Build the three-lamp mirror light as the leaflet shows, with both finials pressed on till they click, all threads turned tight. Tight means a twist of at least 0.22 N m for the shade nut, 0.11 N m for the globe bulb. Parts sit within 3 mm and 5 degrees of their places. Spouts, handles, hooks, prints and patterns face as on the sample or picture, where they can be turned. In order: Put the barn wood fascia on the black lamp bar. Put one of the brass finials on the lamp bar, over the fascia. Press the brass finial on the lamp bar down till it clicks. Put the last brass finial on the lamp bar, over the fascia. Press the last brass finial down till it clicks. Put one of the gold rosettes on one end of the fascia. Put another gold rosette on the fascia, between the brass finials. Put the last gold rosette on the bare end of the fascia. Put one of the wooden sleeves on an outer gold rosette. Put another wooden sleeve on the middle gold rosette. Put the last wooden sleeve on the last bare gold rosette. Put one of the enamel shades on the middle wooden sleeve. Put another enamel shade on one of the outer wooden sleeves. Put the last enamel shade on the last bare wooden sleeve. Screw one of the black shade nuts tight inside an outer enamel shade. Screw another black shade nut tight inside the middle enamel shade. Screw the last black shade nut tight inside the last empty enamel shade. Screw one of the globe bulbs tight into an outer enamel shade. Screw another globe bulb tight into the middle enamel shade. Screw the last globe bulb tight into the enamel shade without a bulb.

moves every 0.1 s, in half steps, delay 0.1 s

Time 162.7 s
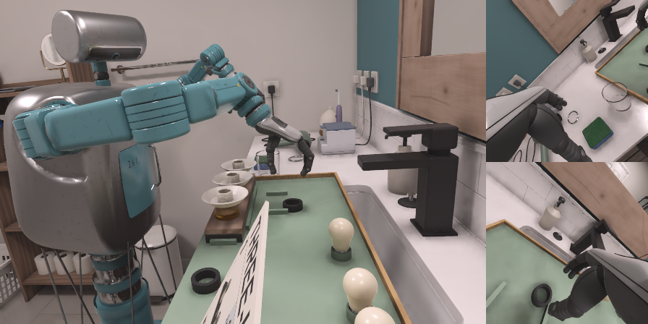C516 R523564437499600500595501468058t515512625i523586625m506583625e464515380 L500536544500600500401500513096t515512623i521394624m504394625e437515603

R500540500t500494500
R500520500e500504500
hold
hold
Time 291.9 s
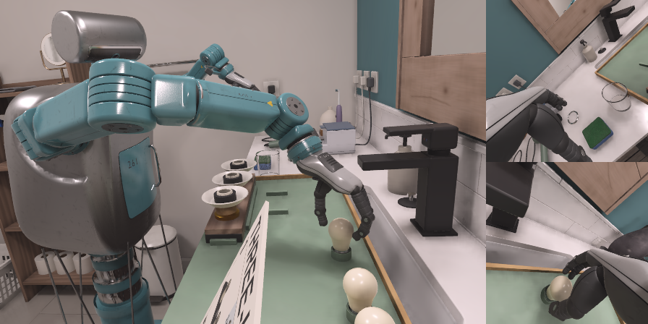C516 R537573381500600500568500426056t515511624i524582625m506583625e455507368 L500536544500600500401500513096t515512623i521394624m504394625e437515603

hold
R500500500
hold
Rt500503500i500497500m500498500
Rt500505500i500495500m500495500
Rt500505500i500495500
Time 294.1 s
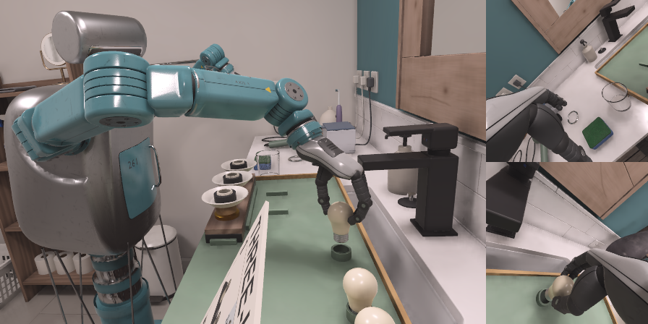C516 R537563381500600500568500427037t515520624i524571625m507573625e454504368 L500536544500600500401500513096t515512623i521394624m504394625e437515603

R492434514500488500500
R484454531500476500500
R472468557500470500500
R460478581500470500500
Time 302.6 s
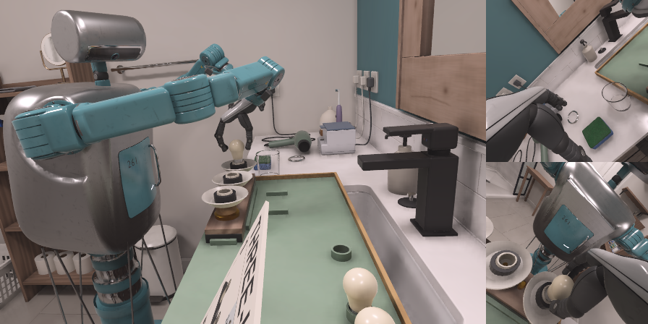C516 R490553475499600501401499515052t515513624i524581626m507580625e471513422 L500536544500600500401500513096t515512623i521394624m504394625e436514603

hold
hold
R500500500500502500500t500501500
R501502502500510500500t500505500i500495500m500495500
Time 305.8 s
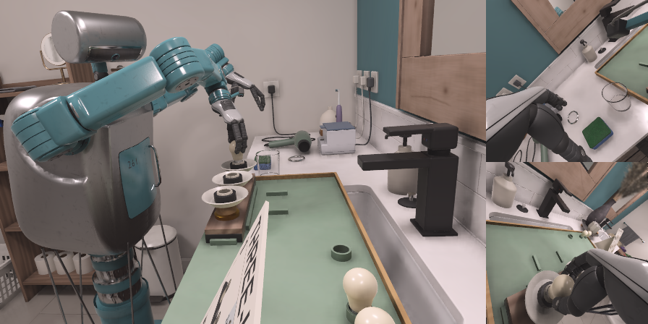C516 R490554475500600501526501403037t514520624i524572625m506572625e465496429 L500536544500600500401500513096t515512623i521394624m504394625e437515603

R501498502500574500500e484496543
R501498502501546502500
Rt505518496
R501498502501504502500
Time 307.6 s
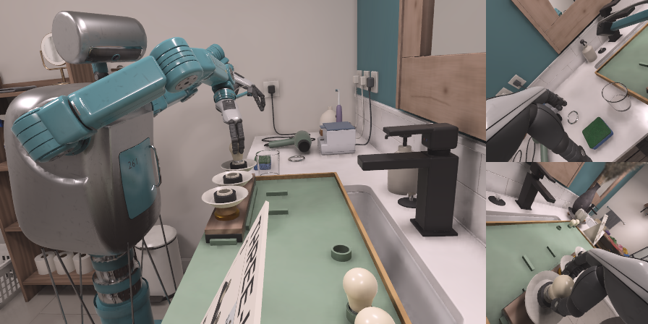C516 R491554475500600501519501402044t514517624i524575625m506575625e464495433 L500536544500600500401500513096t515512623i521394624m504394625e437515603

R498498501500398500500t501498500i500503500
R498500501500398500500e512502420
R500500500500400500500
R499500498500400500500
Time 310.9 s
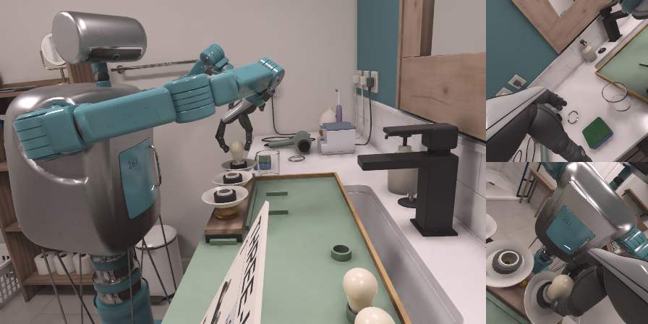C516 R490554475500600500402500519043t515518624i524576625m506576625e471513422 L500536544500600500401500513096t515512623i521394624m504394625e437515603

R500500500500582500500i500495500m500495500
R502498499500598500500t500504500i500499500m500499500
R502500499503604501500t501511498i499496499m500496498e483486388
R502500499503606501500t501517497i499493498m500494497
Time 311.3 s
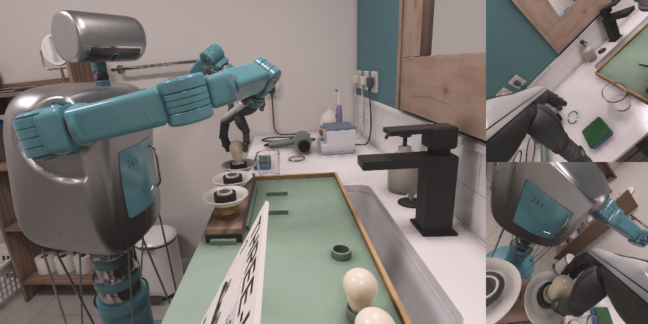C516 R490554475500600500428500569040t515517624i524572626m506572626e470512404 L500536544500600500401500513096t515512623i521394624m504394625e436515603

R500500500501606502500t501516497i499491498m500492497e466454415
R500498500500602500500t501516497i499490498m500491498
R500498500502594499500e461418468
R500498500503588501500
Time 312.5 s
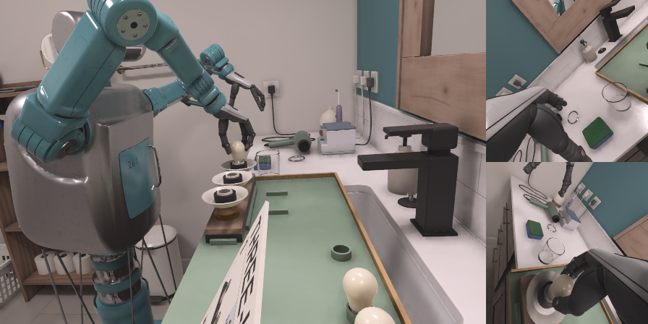C516 R491554475500600500589500545037t514520624i525572625m506572625e451472401 L500536544500600500401500513096t515512623i521394624m504394625e437515603

R499498503500604500500e509504586
R499500503500606500500e528534576
R501500502501606502500e548566559
R499498503501606502500e554588554
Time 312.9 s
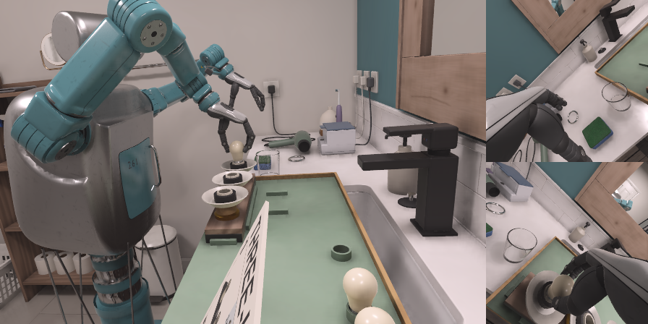C516 R491555475500600500596500473037t515520624i524572625m506572625e455475416 L500536544500600500401500513096t515512623i521394624m504394625e437515603

R499498503500606500500e551602553
R499500503500606500500e536592555
R498500501499606503500
R498500501499602503500e494522563
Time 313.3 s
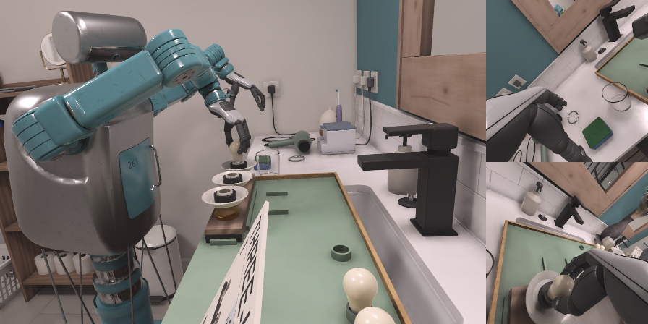C516 R491555475501600501550500414037t514520624i524571625m506572625e465494427 L500536544500600500401500513096t515512623i521394624m504394625e437515603

R499500503501590502500e484498554
R501498502500570500500e484494538
R501498502500542500500
hold
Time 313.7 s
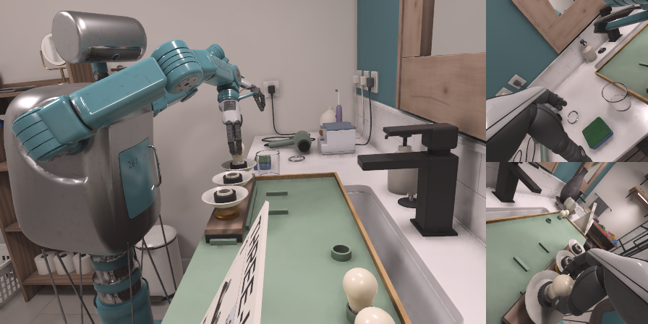C516 R491555475500600500488500401037t514520624i524572625m506572625e463496437 L500536544500600500401500513096t515512623i521394624m504394625e437515603

hold
R501498502503494501500t503514498i498493499m500493498
R501500502503490501500t501505499i499497499m500497499
R501500502501480502500t500499500i501500500m500501500
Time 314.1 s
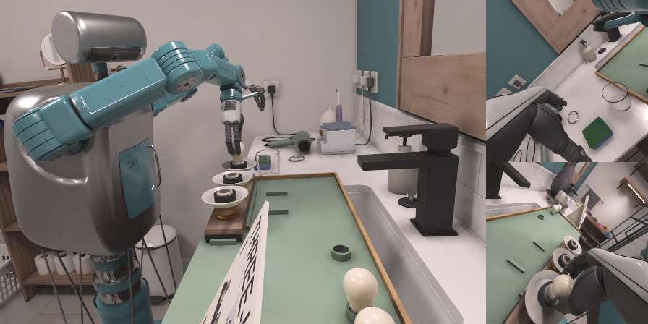C516 R490555475500600500482500402037t515520624i524572625m506572625e462497438 L500536544500600500401500513096t515512623i521394624m504394625e437515603

R501500502500468500500t499499500i501501500m500501500e504498488
R500500500500448500500t499498500i500501500m500501500e512504474
R500500500501430502500t500498500i499502500m500502500
R500500500501412502500t500495500i499505500m500505500
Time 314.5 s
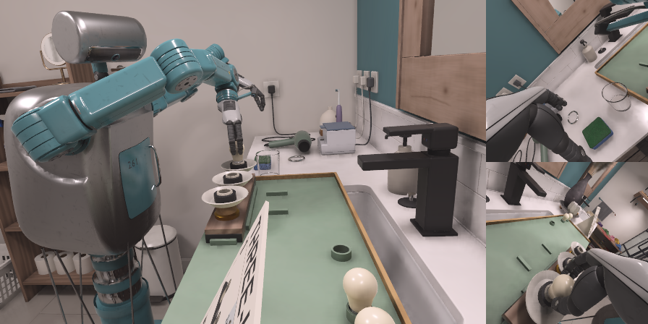C516 R491555475500600500505500400041t514519625i525574626m506574626e463496435 L500536544500600500401500513096t515512623i521394624m504394625e437515603

R500500500500398500500t500495500i500506500m501506500
R500500500500390500500i500504500e512496424
R500500500502390499500t501499500
R500500500502390499500
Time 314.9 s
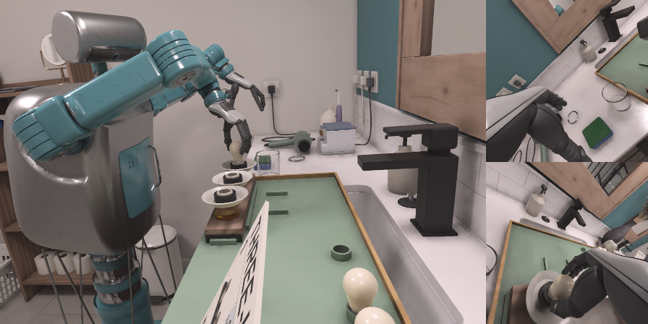C516 R491555475500600500570500429051t514514625i524579626m506580626e465493422 L500536544500600500401500513096t515512623i521394624m504394625e437515603

R498500501500390500500
R497500499500390500500
R499500498500390500500
R501500497500390500500e488534404
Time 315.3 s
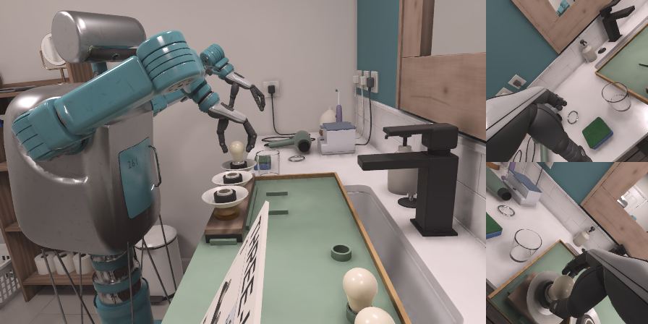C516 R490555475500600501600500502052t515514624i524580626m507581626e466496402 L500536544500600500401500513096t515512623i521394624m504394625e437515603

R502500499500390500500
R500500500500398500500
R502502499501404502500
R502502499501408502500
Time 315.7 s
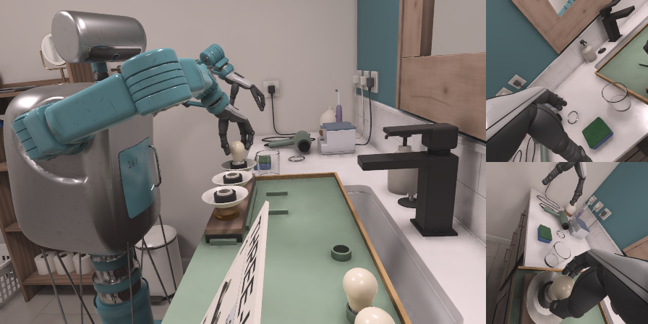C516 R490554475500600500569500572052t515514624i524580626m507581626e464504385 L500536544500600500401500513096t515512623i521394624m504394625e437515603

R503500501500408500500e510540505
R501500502499406498500
R501500502499398498500
R500502500500390500500
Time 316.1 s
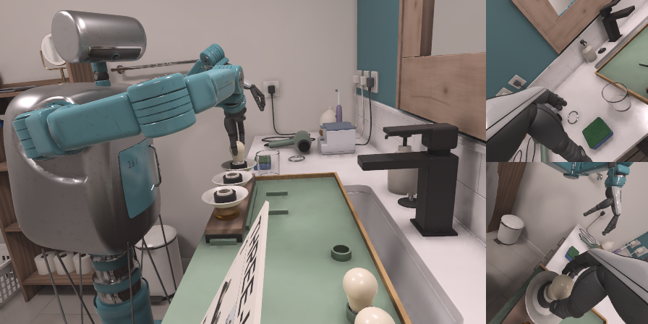C516 R491554475500600500508500600052t515514624i524580626m507581626e465513385 L500536544500600500401500513096t515512623i521394624m504394625e437514603

R500502500502388499500e526524585
R498502501502388499500
R500500500499388498500
R498500501499394498500e505468615
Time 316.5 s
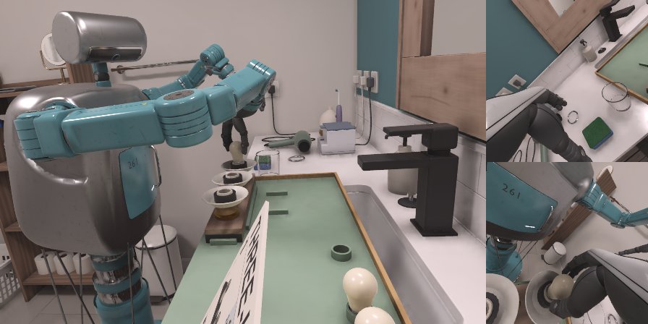C516 R491555475499600501434499575052t515514624i524580626m507581626e471520402 L500536544500600500401500513096t515512623i521394624m504394625e437515603

R498500501498410497500e495452595
R500498500498434497500e491458574
R502500499499464498500
hold
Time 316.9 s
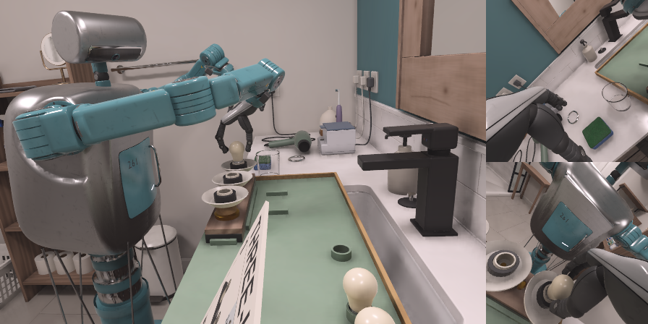C516 R490555475499600501402499519052t515514624i524580626m507581626e471513422 L500536544500600500401500513096t515512623i521394624m504394625e437515603

hold
hold
R500500500499510498500t500505500i500496500m500495500
R500500500500522500500t500506500i500495500m500494500
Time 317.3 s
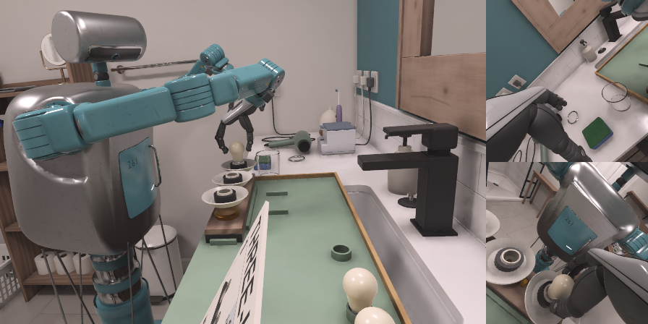C516 R491555475500600501401500514052t515514624i524580626m507581626e470513423 L500536544500600500401500513096t515512623i521394624m504394625e437515603

R500500500500540500500i500495500m500494500
R500500500500560500500t500504500i500494500m500494500
R499500498500580500500t500499500i500494500m500494500e499494411
R501500497501596502500t500501500i499499500m500499500
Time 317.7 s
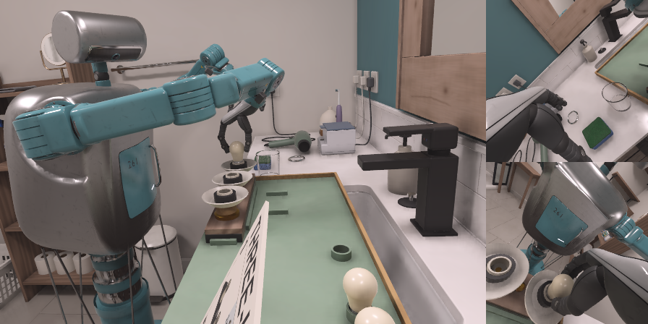C516 R491555475501600500409500541041t515518625i524574626m507574626e471513414 L500536544500600500401500513096t515512623i521394624m504394625e437515603

R502500499501604502500t501508498i499497499m500497498
R502502499501604502500t502515497i499495498m500494497e475472403
R502500499500604500500t502518496i499492498m499492497
R500498500502602499500t501516497e462430439
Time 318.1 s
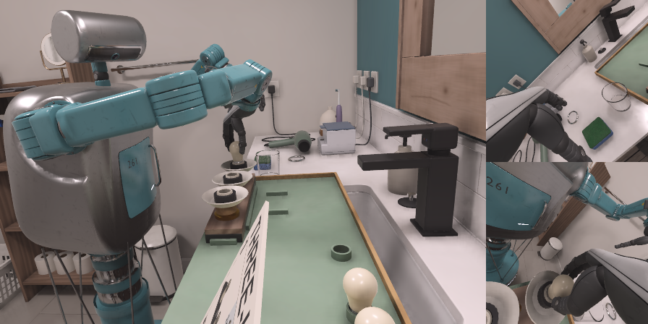C516 R491555475500600500459500591038t515520624i524573625m507572625e468510394 L500536544500600500401500513096t515512623i521394624m504394625e437515603

R500498500502596499500t501516497i499491499m500491498
R500498500503588501500
R501498502503582501500e453386527
R498498501501576502500e444374558
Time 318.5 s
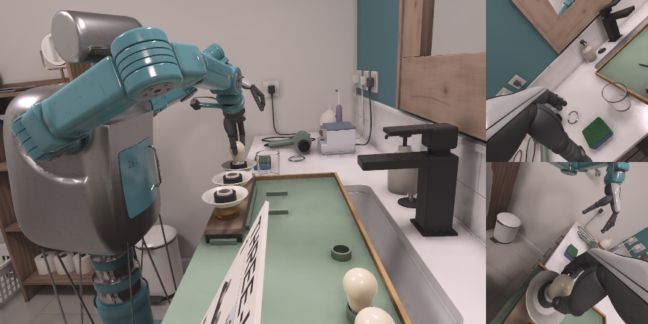C516 R491555475500600500528500596037t515520624i524572626m506572625e460493386 L500536544500600500401500513096t515512623i521394624m504394625e437515603

R498498501501574502500
R500500500501574502500e465436561
R500500500500578500500e497486537
R500500500500582500500e521516527
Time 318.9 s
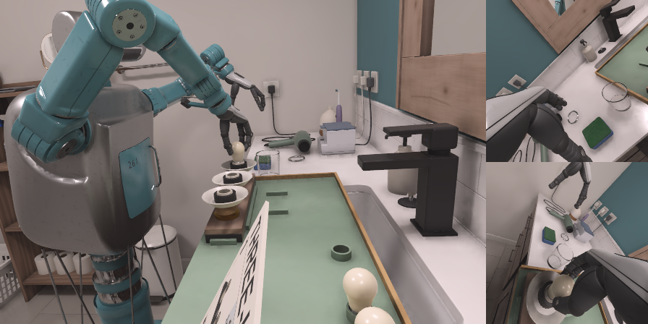C516 R491555475500600500574500567037t514520624i524572626m507572626e450472398 L500536545500600500401500513096t515512623i521394624m504394625e437515603

R501500502500592500500e528522542
R499500503501600502500
R499500503500604500500e510506585
R499500503500604500500e527534575
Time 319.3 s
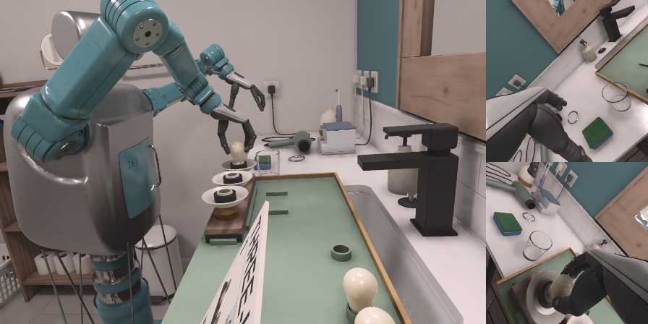C516 R491555475500600501600500508037t514520624i525572626m507572626e454474408 L500536544500600500401500513096t515512623i521394624m504394625e437515603

R499500503501604502500e547568560
R501500502501604502500t504517497e554592556
R499500503499606503500e542590556
R498500501499606503500
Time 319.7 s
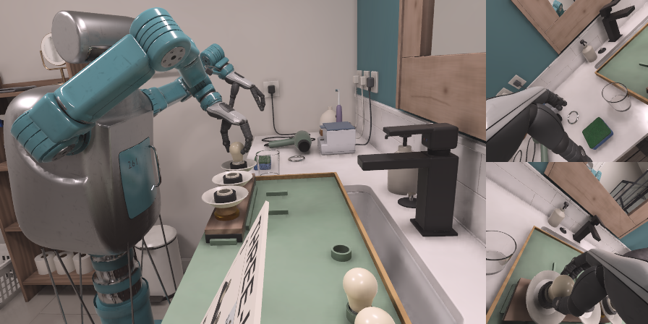C516 R491555475500600501578500437037t514520624i524571626m507572626e462486421 L500536544500600500401500513096t515512623i521394624m504394625e437515603

R499500503501604502500
R501500502500602500500
R501500502501588502500e492514547
R501500502501568502500e489502535
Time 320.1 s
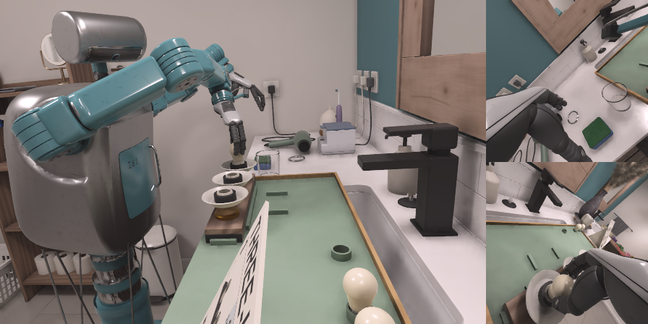C516 R491555475500600500513500401037t515520624i525572626m507572626e464497434 L500536544500600500401500513096t515512623i521394624m504394625e437515603

R501500502500540500500
hold
hold
R501500502503496501500t502513498i499493499m500493498
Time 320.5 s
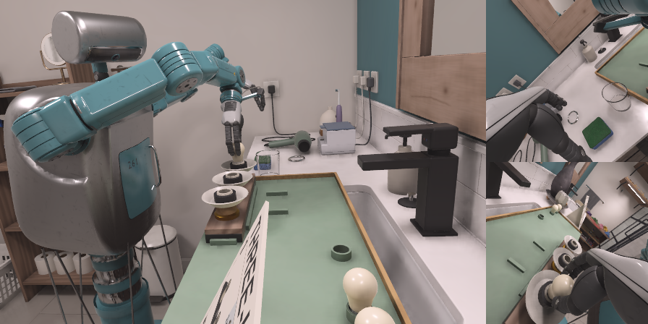C516 R490555475500600500481500402037t515520624i525572626m507572626e463497439 L500536544500600500401500513096t515512623i521394624m504394625e437515603

R501500502503490501500t501504499i499498499m500498499
R501500502501480502500t500499500i500501500m500501500
R501500502501468502500t500499500i500501500m500501500e504498483
R500500500500450500500t500498500i500501500m500501500e509500473
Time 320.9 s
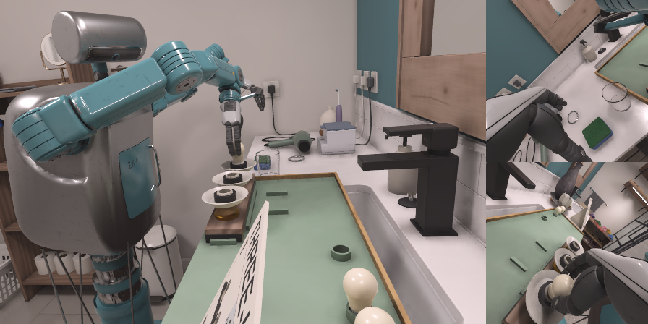C516 R490555475500600500488500401039t515520624i524573626m506573626e463497438 L500536544500600500401500513096t515512623i521394624m504394625e437515603

R500500500500432500500t500498500i500502500m500502500e512500462
R500500500500414500500t500494500i500506500m500506500
R500500500502400499500i500506500m500506500
R500500500500396500500e507486428
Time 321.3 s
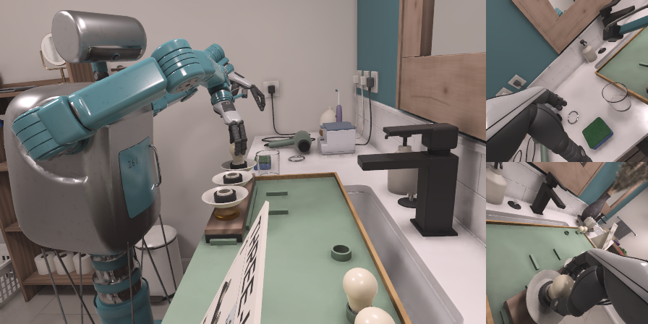C516 R491555475500600500535500406045t515516624i525577626m506577626e465496430 L500536544500600500401500513096t515512623i521394624m504394625e436514603

R500500500500396500500t500499500i499501500e510500417
R500500500500394500500
R500500500500394500500
R499500498500396500500
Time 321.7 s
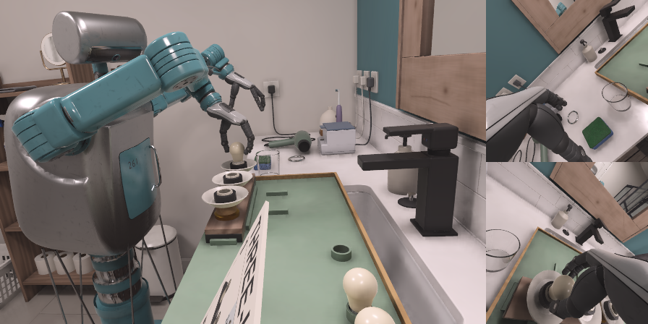C516 R491555475500600501591500458053t515513624i524580626m506581626e466495413 L500536544500600500401500513096t515512623i521394624m504394625e437515603

R499500498500396500500e494524403
R500500500500394500500
R500500500500394500500e486532417
R502502499500398500500
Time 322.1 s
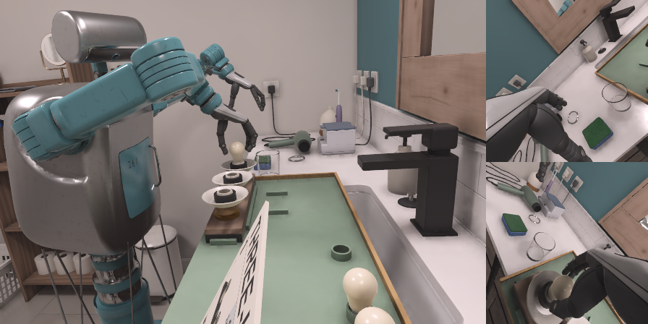C516 R490555475500600500594500534052t515513624i524580626m506581626e465499393 L500536544500600500401500513096t515512623i521394624m504394625e436515603

R502500499501402502500
R502500499501406502500
R502500499500408500500
R500502500500406500500e515542517
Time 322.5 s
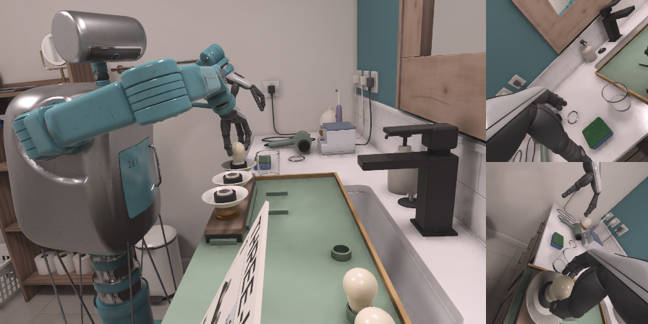C516 R490555475500600500547500588052t515513624i524580626m506581626e464508383 L500536544500600500401500513096t515512623i521394624m504394625e437515603

R501502502500402500500
R501500502501398497500
R500500500501394497500
R500500500500392500500e523516591
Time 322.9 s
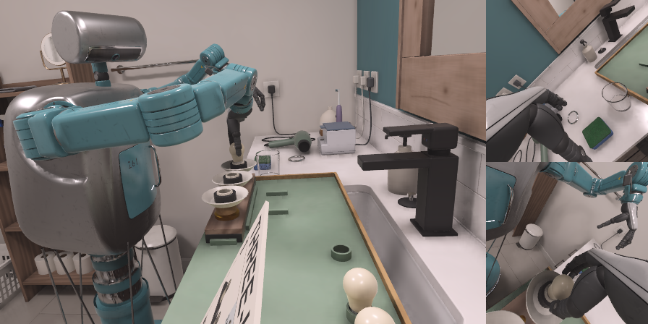C516 R491555475500600500479500598052t515513624i524580626m506581626e468518389 L500536544500600500401500513096t515512623i521394624m504394625e437515603

R498500501500394500500
R498502501499394498500e512486610
R498502501498392497500e499460613
R500500500498400497500e491452607
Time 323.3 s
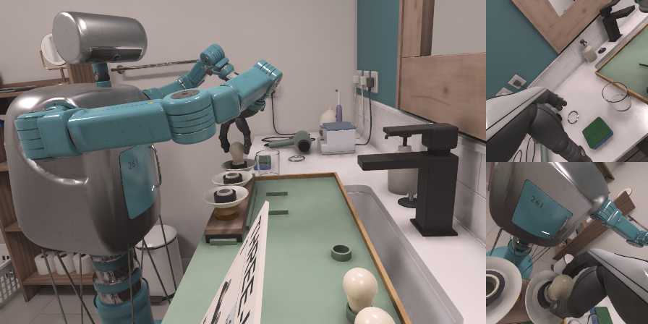C516 R490555475499600501416498554052t515513624i524580626m506581626e472519410 L500536544500600500401500513096t515512623i521394624m504394625e437515603

R502498499498418497500
R502498499499444498500e487476559
R502500499499472498500
hold
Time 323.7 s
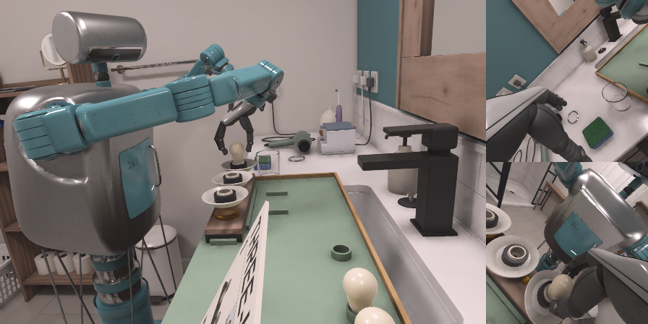C516 R490555475499600501400499497052t515513624i524580626m506581626e470512428 L500536544500600500401500513096t515512623i521394624m504394625e437515603

hold
hold
hold
R500500500500510500500t500503500i500497500m500497500
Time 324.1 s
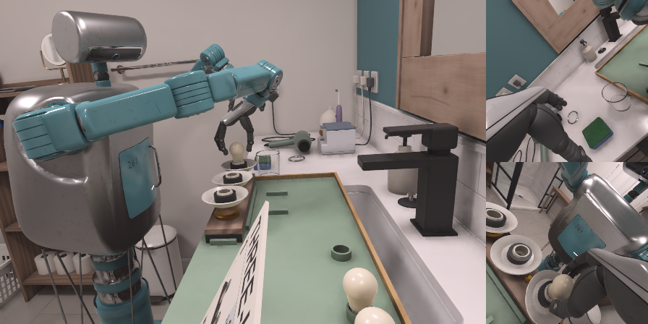C516 R491555475500600501400500494052t515513624i524580626m506581626e469511429 L500536544500600500401500513096t515512623i521394624m504394625e437515603

R500500500500522500500t500506500i500495500m500494500
R500500500500540500500i500495500
R500500500500560500500t500505500i500494500m500494500e509498438
R502500499500582500500t500504500i500494500m500494500
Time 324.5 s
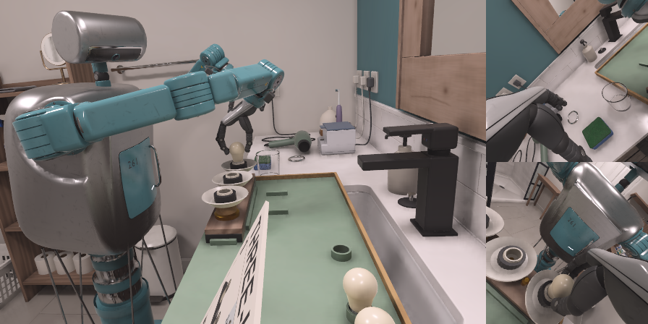C516 R491555475500600500401500516042t515518625i524575626m506575626e470512424 L500536544500600500401500513096t515512623i521394624m504394625e437515603

R502500499501598502500t500499500i500493500m500494500e499490392
R499500498501608502500t501504499i500496499m500497499
R501500497501610502500t501513497i499493498m500495497e479472390
R502500499501608502500t502521495i499491497m500491496
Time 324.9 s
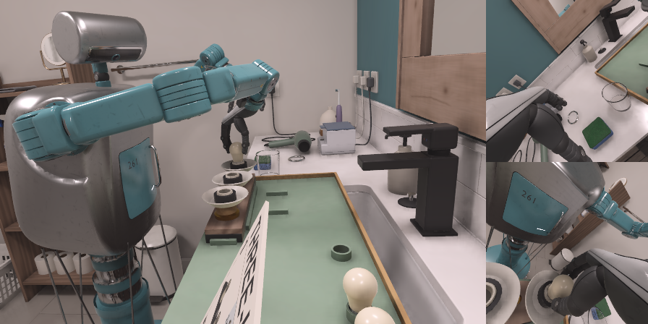C516 R490555475500600500436500577039t514518624i524572626m506572626e470510404 L500536544500600500401500513096t515512623i521394624m504394625e437515603

R500498500502608499500t503522495i499489497m500490496e463440422
R500498500502606499500i498488497m499489497
R498498501503600501500e450394484
R498496501503594501500
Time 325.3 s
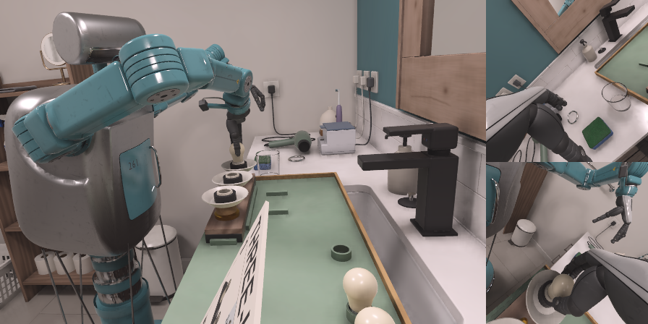C516 R491556475500600500509500600037t515520624i524572625m506571625e463498388 L500536544500600500401500513096t515512623i521394624m504394625e437515603

R497498502500588500500t503522495m500491497
R498498504500582500500e405350629
R497498502500580500500
R498496501500578500500e380410687
